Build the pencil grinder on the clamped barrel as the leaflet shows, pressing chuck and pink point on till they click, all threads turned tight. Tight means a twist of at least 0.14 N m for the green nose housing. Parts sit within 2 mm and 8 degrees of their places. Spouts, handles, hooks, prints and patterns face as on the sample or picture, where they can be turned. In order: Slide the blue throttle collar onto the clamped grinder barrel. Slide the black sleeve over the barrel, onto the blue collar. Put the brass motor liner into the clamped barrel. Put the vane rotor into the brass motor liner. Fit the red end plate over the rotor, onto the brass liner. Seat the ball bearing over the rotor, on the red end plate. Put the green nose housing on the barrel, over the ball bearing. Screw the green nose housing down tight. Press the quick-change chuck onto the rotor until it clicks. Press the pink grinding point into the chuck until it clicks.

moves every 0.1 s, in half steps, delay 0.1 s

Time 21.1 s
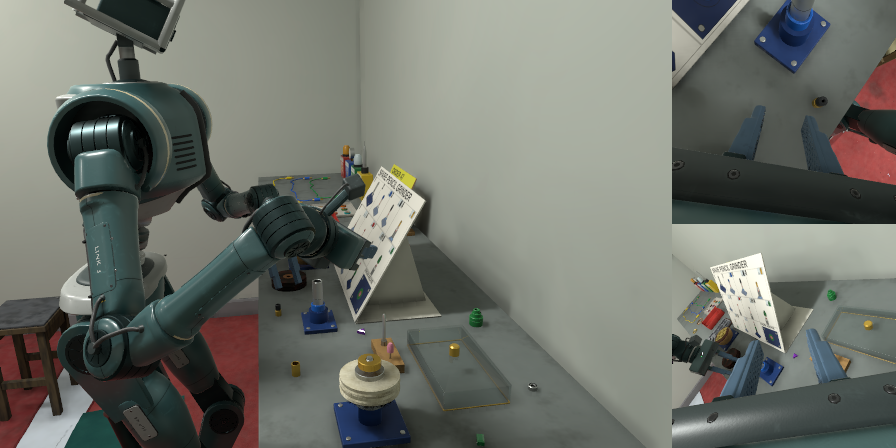C516 R507569441548541577570535438048e419589410 L469619532527587458416500446041e412586617

R494554417480528514500e461492484 L492502510
R494554417482526515500e464492487
R492554416482526515500e466492488
R490552416482528515500e468492489 L500502500
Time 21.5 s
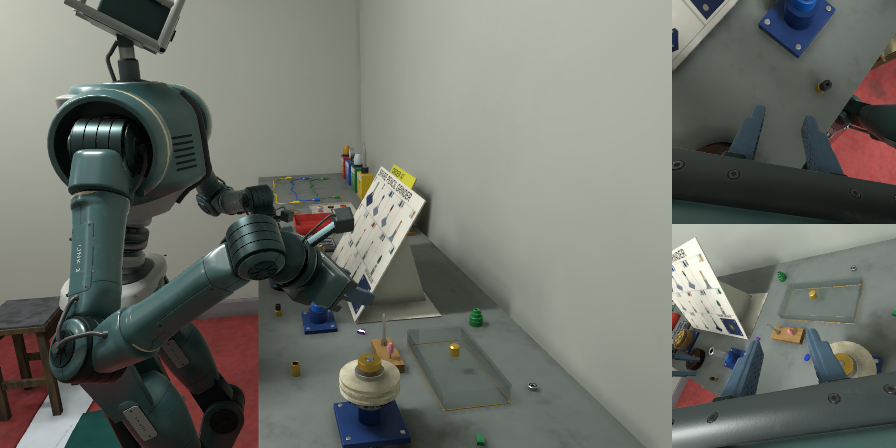C516 R505580423557557560552532421048e411588407 L467619534528586458417500445041e411585618

R490552416481528512500e472494490
R491552414480528514500e476492491
R492552416482528515500
R490552416482528515500
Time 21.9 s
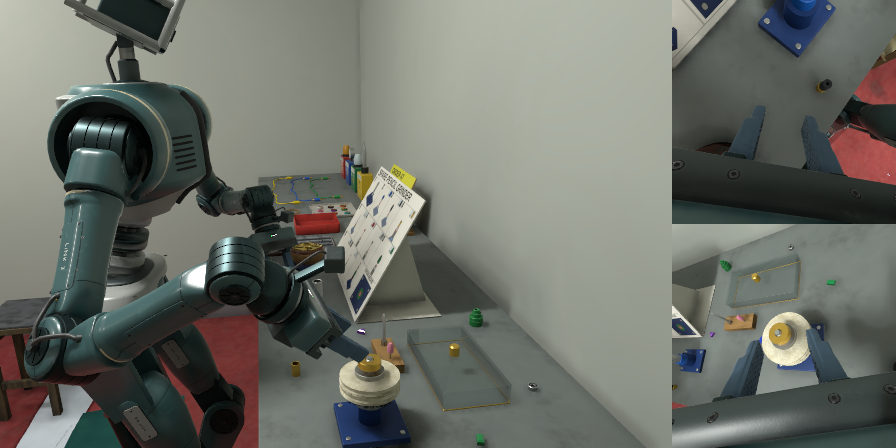C516 R503591404560570538531524408048e405586405 L467619534528586458417500445041e411585618

R488552415483528513500
R489550418483526513500
R492552421482526515500
R497554427482526515500e503498497
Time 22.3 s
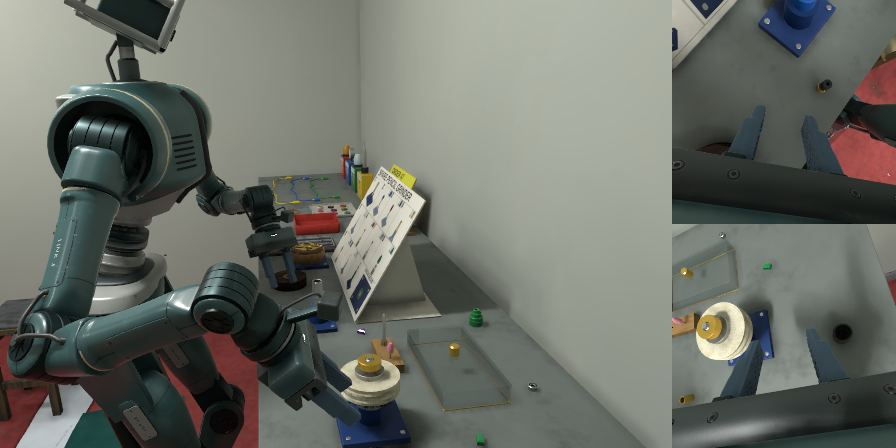C516 R500603386558580517509514401048e403584403 L467619534528586458417500445041e411585618

R502552441483524513500
R507546458486522510500
R509536474489516507500
R510522491492510504500
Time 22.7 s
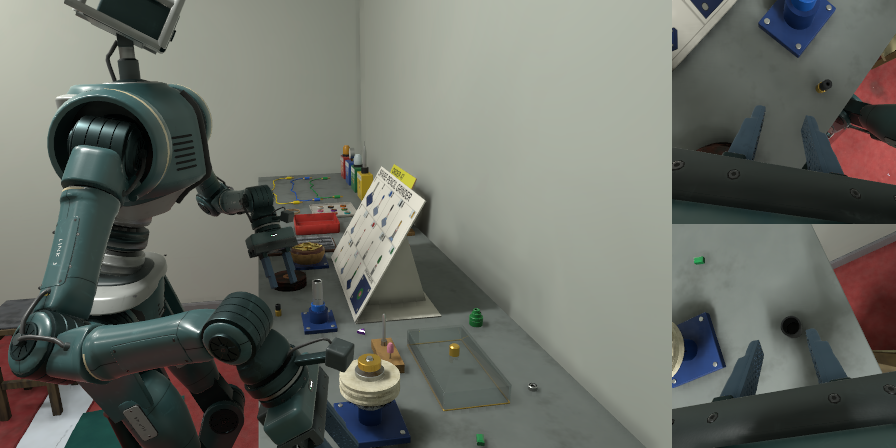C516 R500614374552585498491502400048e405584403 L467619534528586458417500445041e411585618

R507510498
hold
hold
hold
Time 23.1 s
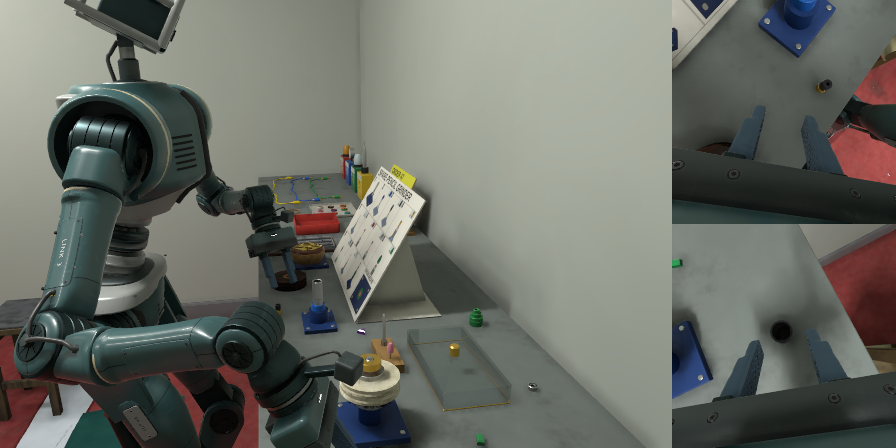C516 R502616373551586494488500401048e406585404 L467619534528586458417500445041e411585618

R504512501
R510526501
R516536502
R518540502
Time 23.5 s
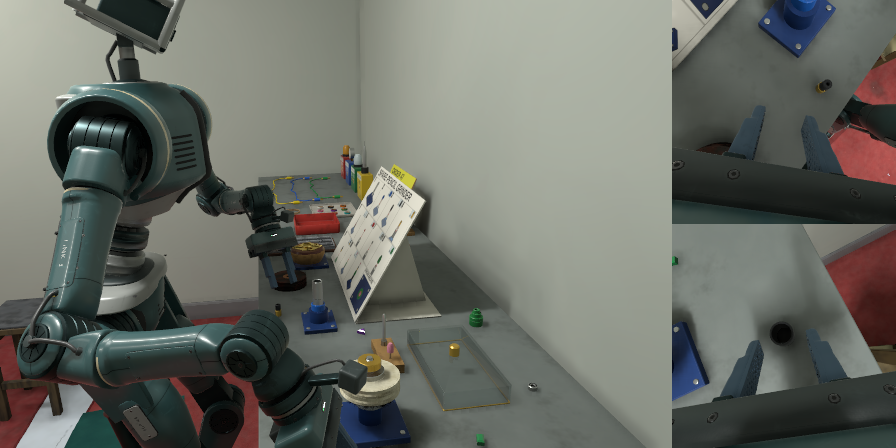C516 R504621374551586494489500401048e407586405 L467619534528586458417500445041e411585618

R517534500
R515526499
R509514499
R502504501
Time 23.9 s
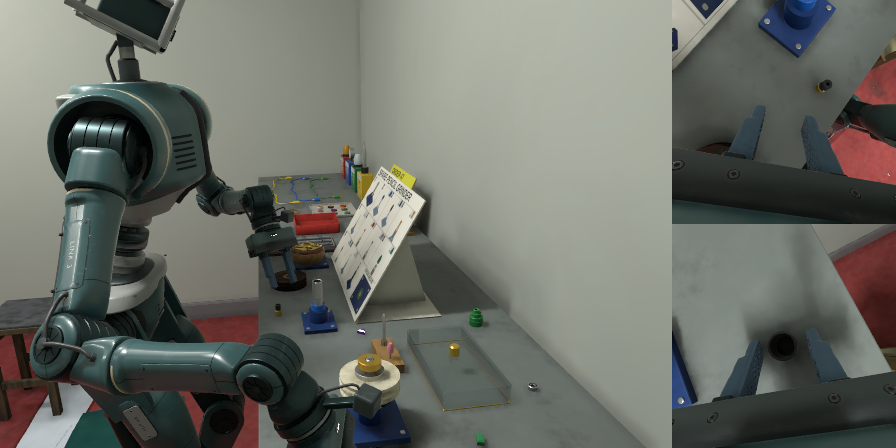C516 R507627374551586494489500401048e410586406 L467619534528586458417500445041e411585618

hold
hold
R500500500502500501460
R500500500502500501460
R500500500500500500460
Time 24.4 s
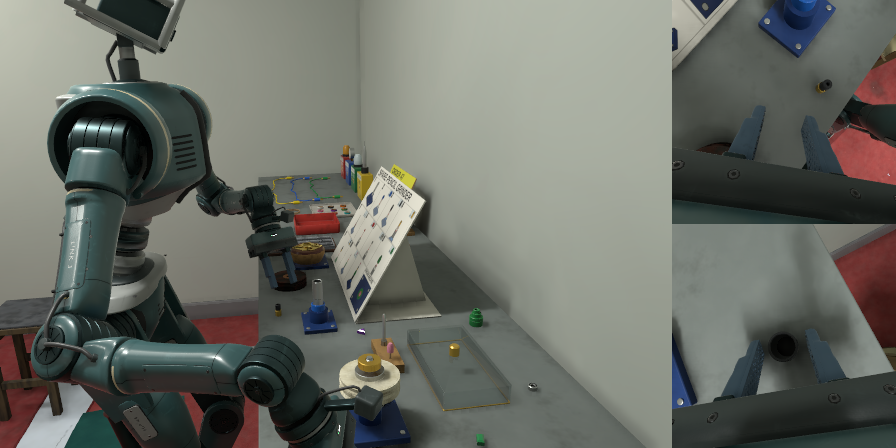C516 R507627374551586495489501401037e410586405 L467619534528586458417500445041e411585618

R500500500500500500463
hold
hold
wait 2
R500488500500498500500
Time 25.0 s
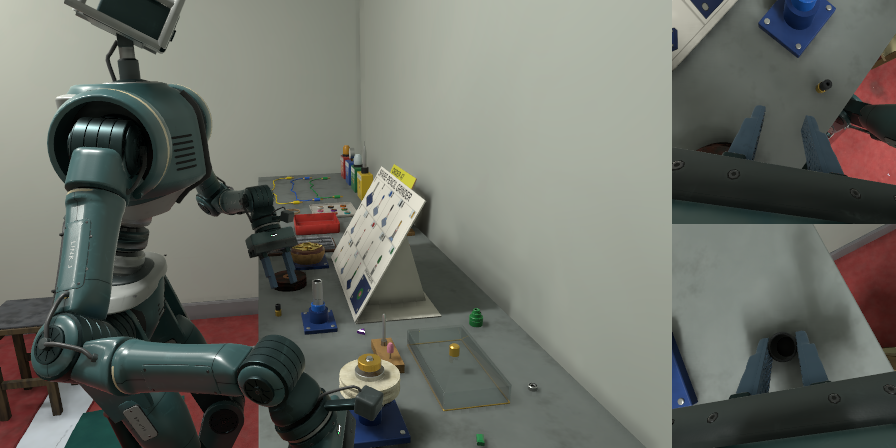C516 R507626374551586495489501401027e410586405 L467619534528586458417500445041e411585618

R500472500500494500500e502496494
R502446505500488500500
R505424515500482500500
R510412531498478499500
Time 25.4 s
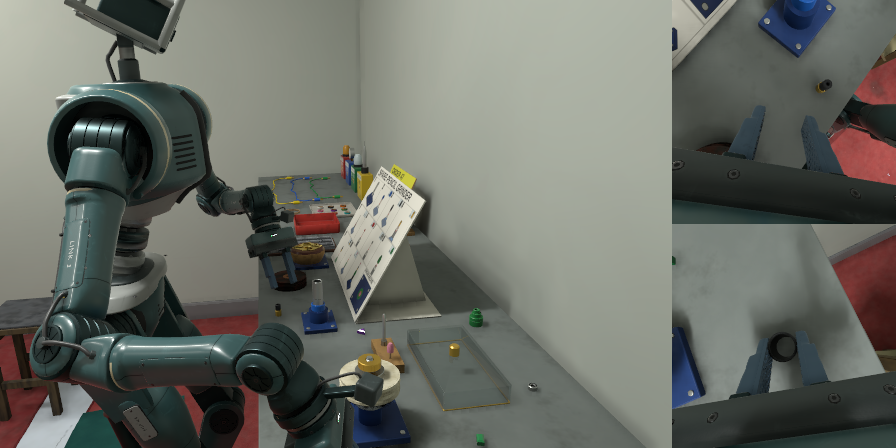C516 R507618374551586498495500400027e411583402 L467619534528586458417500445041e411585618

R515410552500476500500
R523420572500474500500e529482485
R527432584500474500500e535488491
R530446589500476500500e540490495
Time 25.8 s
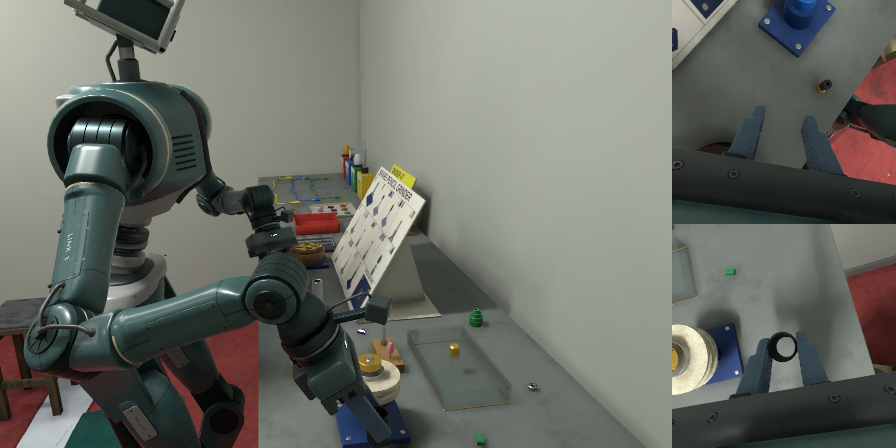C516 R511600387551586506513500401027e416579398 L467619534528586458417500445041e411585618

R531450596502476501500e544490497
R528456599503476499500e546490502
R522458599501476498500e545494505
R512464604500476500500e543498509
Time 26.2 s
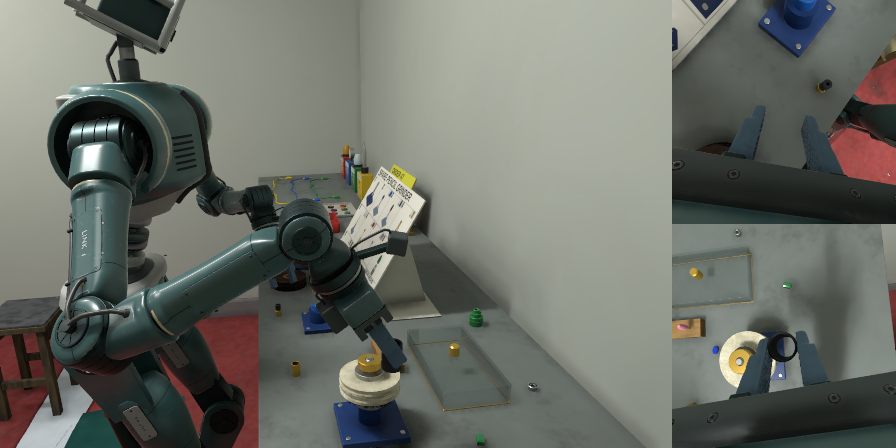C516 R517589408549586516531500405027e426577398 L467619534528586458417500445041e411585618

R504470608502474501500e540500512
R494478611503474499500e532504518
R482484608501474498500e527508520
R472490609500474500500e522512523
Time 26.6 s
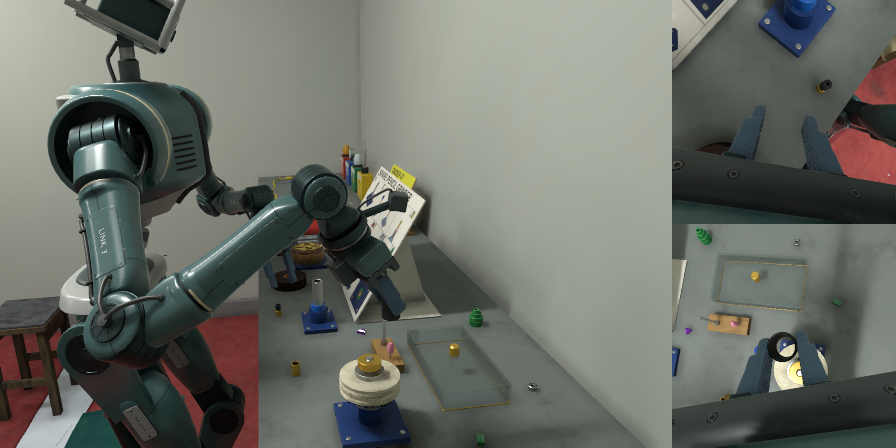C516 R517583431545586525548500412027e433578402 L467619534528586458417500445041e411585618

R464496606500474500500e519514524
R458502604502474501500e513516524
R453506602502476501500e510518527
R448508598500476500500e507520528
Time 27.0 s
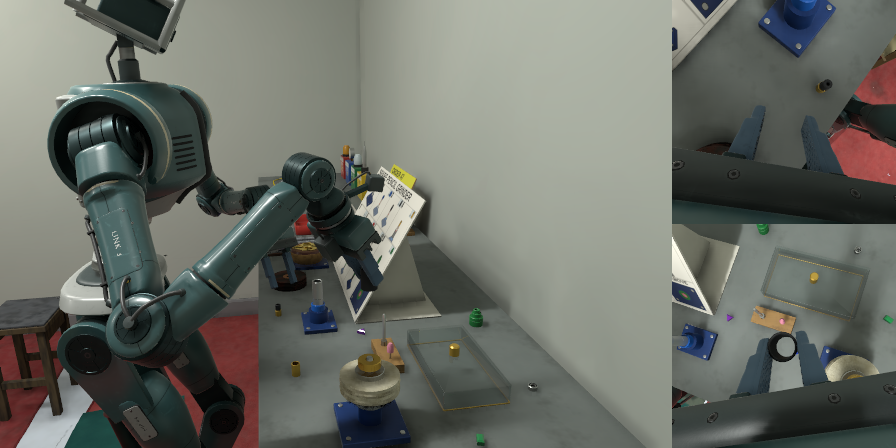C516 R509583454540586533564500423027e436581407 L467619534528586458417500445041e411585618

R444512597500476500500e504522529
R445514595502476501500e507518528
R442514596502478501500e514504515
R442516596500476500500e517504517
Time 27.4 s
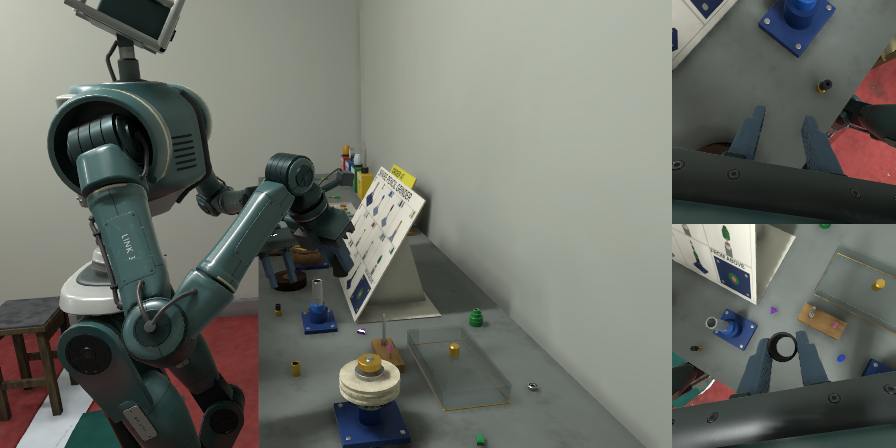C516 R497585476533585540576500436027e438585412 L467619534528586458417500445041e411585618

R444522590500476500500e514516533
R454530581502478501500
R466534566502480501500
R481534540500484500500
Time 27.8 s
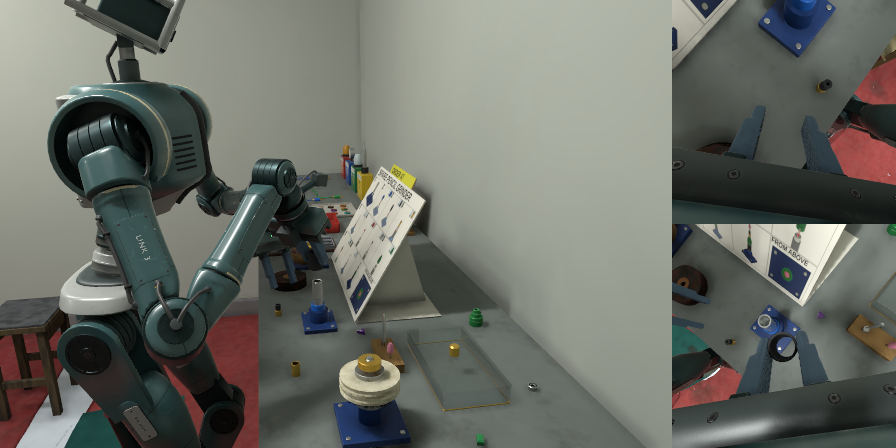C516 R486591495526585545586500450027e440588419 L467619534528586458417500445041e411585618

R494528517500490500500
R499518504
hold
hold
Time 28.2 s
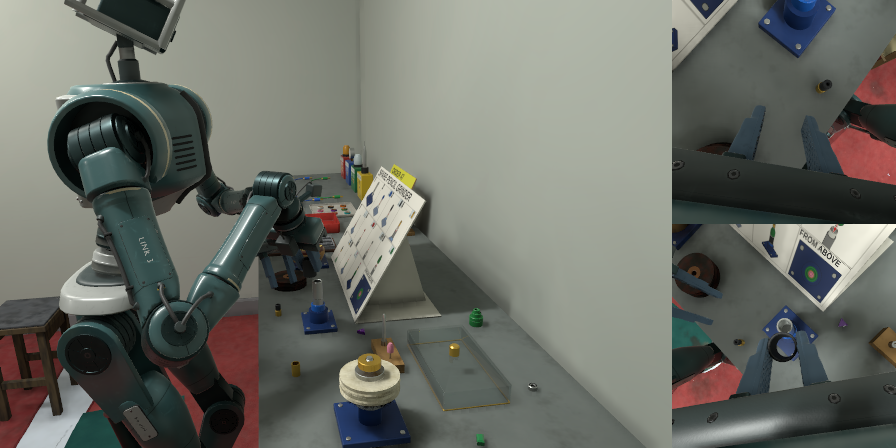C516 R485596499523585547589500455027e438589419 L467619534528586458417500445041e411585618

hold
R508504513
R516510527
R515512529
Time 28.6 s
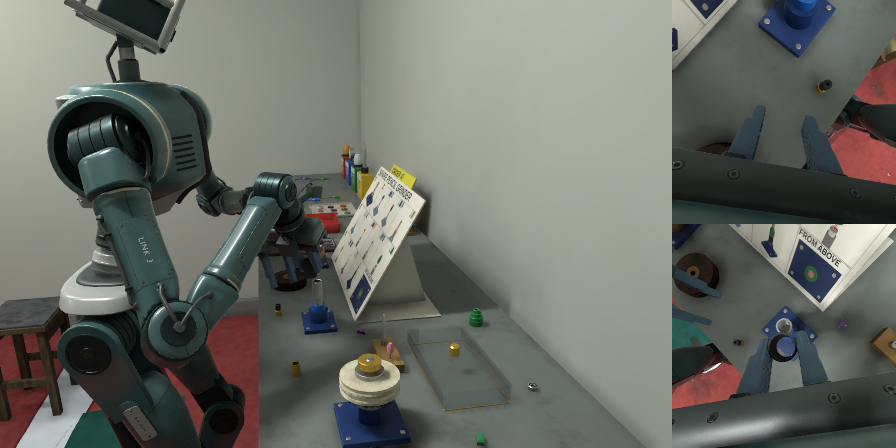C516 R486597500523585547589500455027e440590422 L467619534528586458417500445041e411585618

R512512521
R508514513
R504514508
R501512503
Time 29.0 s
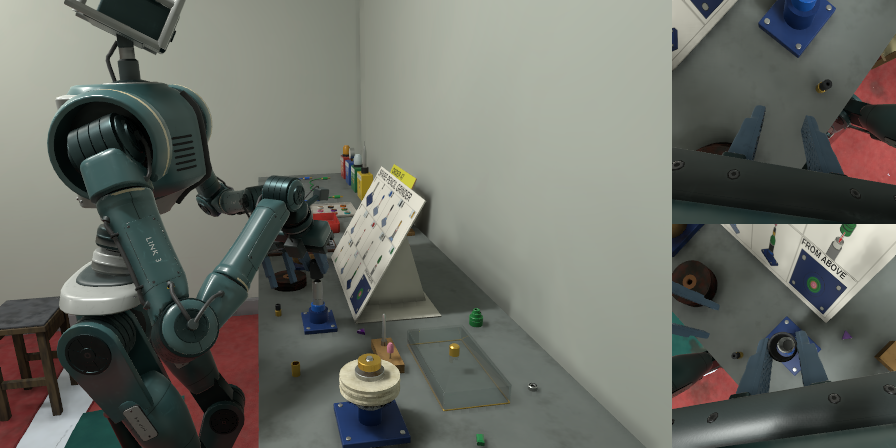C516 R488600505523585546589500455027e441591424 L467619534528586458417500445041e411585618

R500512500
R500512500
R500512500
R500514500
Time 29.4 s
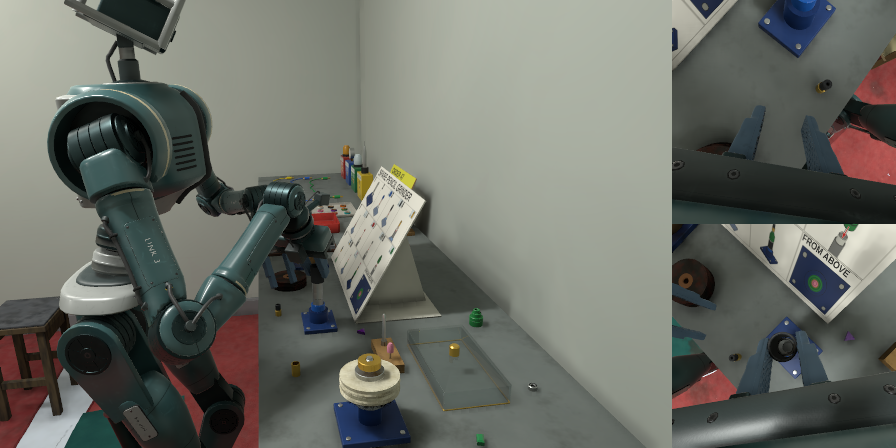C516 R488602505523585547589500455027e439591424 L467619534528586458417500445041e411585618

R502516501
R503512499
hold
hold
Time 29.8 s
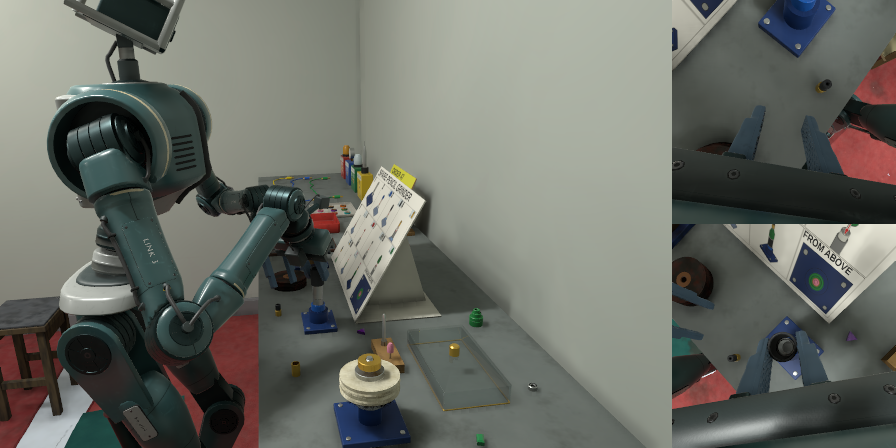C516 R488603505523585547589500455027e439591424 L467619534528586458417500445041e411585618

hold
R503514499
R501526498
R501536498
R501542498
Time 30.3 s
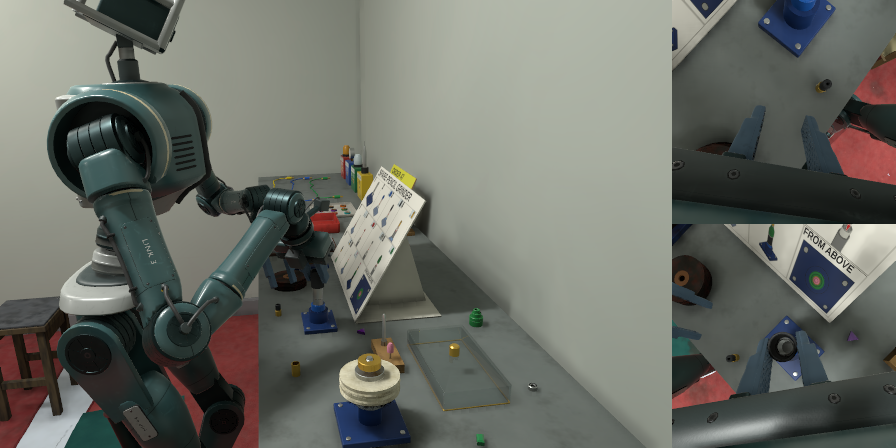C516 R488606505524585547589500455027e437592423 L467619534528586458417500445041e411585618

R501538498
R501532498
R501528498e488506504
R501528498e487506506
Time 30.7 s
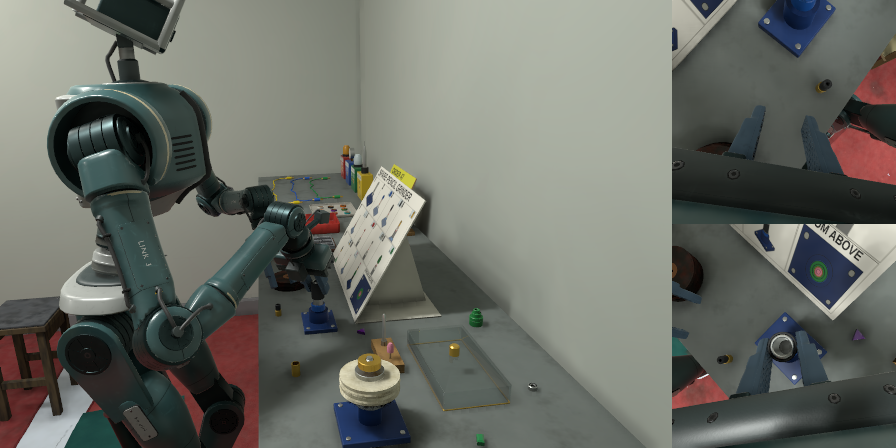C516 R488612505524585547589500455027e434593422 L467619534528586458417500445041e411585618

R501526498
R501524498
R501520498
hold
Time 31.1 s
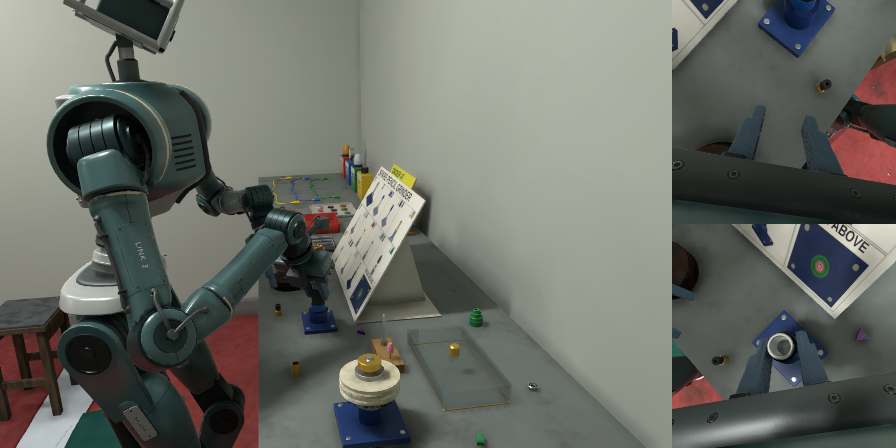C516 R488614505524585547589500455027e433593422 L467619534528586458417500445041e411585618

hold
R501512498
R501504498497500501512
R501502498
R501502498497502501500
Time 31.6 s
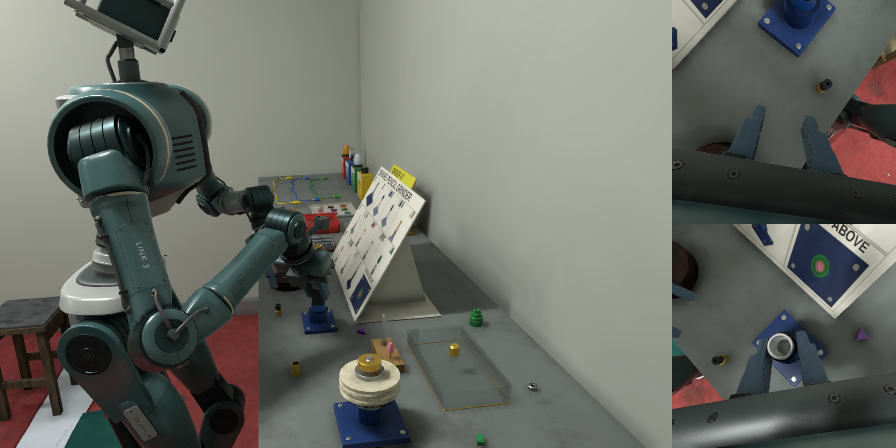C516 R488614505523585547590500455027e433593422 L467619534528586458417500445041e411585618

hold
hold
hold
hold
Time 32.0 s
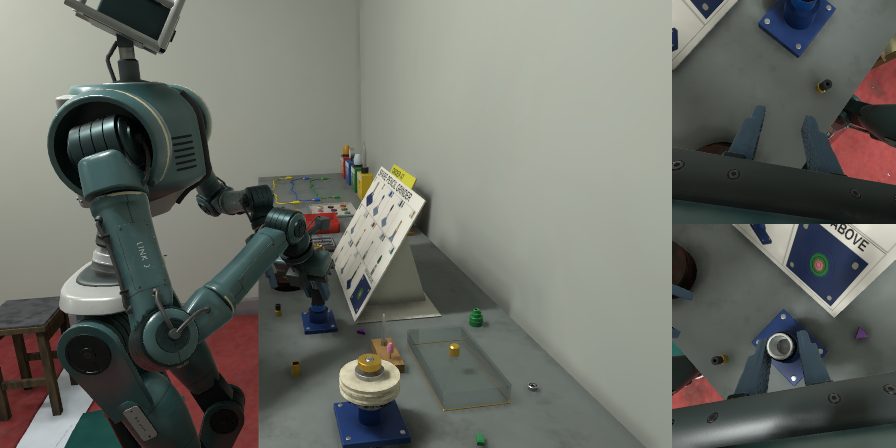C516 R488614505524586546589500455038e433593423 L467619534528586458417500445041e411585618

hold
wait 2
R498492495
R494482487500500500497
R488476464497500501500
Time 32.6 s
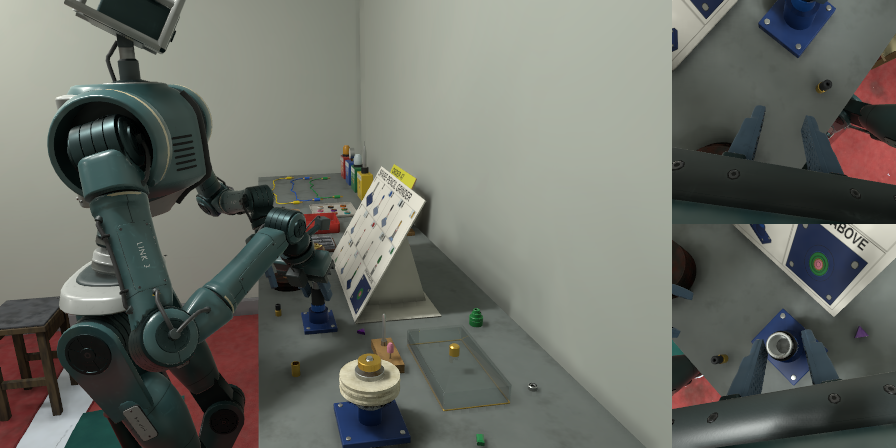C516 R488613504524586546589500455039e433592422 L467619534528586458417500445041e411585618

R483474441
R479482422497498503500
R477488411497498503500
R476494406497500503500e449452422
